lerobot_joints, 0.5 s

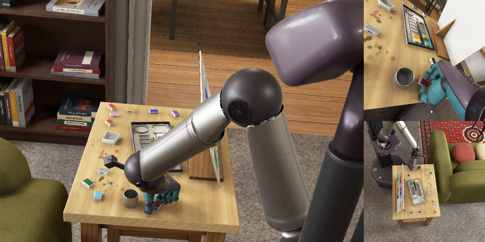R joints -43 27 -13 114 -45 47 120, 460 115 -1, 0 0 -100, 57 -82 0, 7, tips 17 30 106, 18 61 107, 6 43 73, -10 41 65, -21 39 59. Torso joints 546. Base. Camera -326 554 818, 72 -45 -52, -48 -87 9
{"j1.pos": -43.0, "j2.pos": 26.8, "j3.pos": -13.5, "j4.pos": 113.9, "j5.pos": -44.5, "j6.pos": 46.9, "j7.pos": 119.7, "grip.pos": 7, "thumb_x.pos": 17.4, "thumb_y.pos": 30.0, "thumb_z.pos": 105.7, "index_x.pos": 18.2, "index_y.pos": 61.0, "index_z.pos": 107.2, "middle_x.pos": 6.1, "middle_y.pos": 43.3, "middle_z.pos": 73.3, "ring_x.pos": -10.1, "ring_y.pos": 40.8, "ring_z.pos": 65.3, "little_x.pos": -21.3, "little_y.pos": 39.0, "little_z.pos": 59.2, "t1.pos": 545.7, "forward.pos": 0.0, "left.pos": 0.0, "turn_left.pos": 0.0}

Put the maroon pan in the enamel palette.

{"j1.pos": -40.0, "j2.pos": 24.7, "j3.pos": -13.4, "j4.pos": 111.7, "j5.pos": -44.7, "j6.pos": 46.5, "j7.pos": 111.9, "grip.pos": 0, "thumb_x.pos": 17.9, "thumb_y.pos": 38.1, "thumb_z.pos": 102.8, "index_x.pos": 19.3, "index_y.pos": 53.6, "index_z.pos": 104.2, "middle_x.pos": 6.1, "middle_y.pos": 43.4, "middle_z.pos": 68.2, "ring_x.pos": -10.0, "ring_y.pos": 40.7, "ring_z.pos": 59.7, "little_x.pos": -20.2, "little_y.pos": 40.0, "little_z.pos": 54.3, "t1.pos": 545.7, "forward.pos": 0.0, "left.pos": 0.0, "turn_left.pos": 0.0}
